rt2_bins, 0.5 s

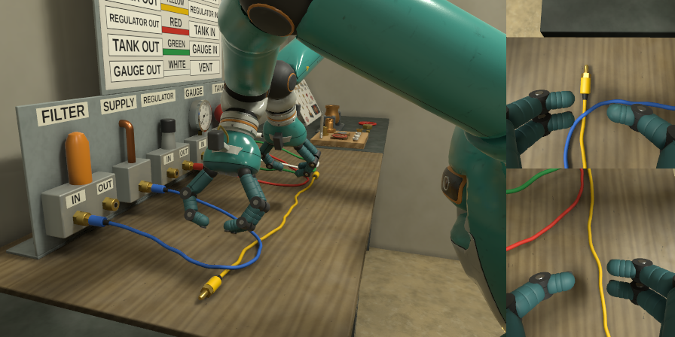R 472 -138 80, -2 -49 -87, -100 6 -1, 30, tips 0 -24 130, 12 23 131, -12 23 130. L 493 216 79, 2 49 -87, 100 -5 -1, 30, tips 0 24 129, 12 -23 130, -12 -23 130. Base. Camera 262 727 325, 31 -91 -26, -94 -33 1

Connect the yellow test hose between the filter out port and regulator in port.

0 128 128 128 128 128 128 194 128 128 128 128 128 128 128 128 128 125 138 109 87 131 128 194 128 128 128 128 128 128 128 128 128 128 128 128
